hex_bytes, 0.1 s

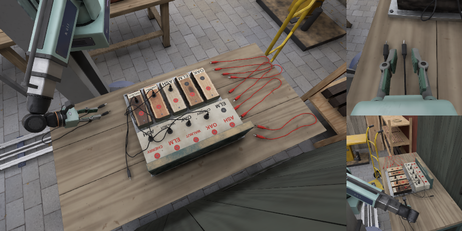R -366 742 342, 70 57 42, 52 0 -86, 30. Base. Camera 1606, -1 91 41, 100 1 0

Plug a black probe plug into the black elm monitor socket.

7DC807840800800800B0D800800800
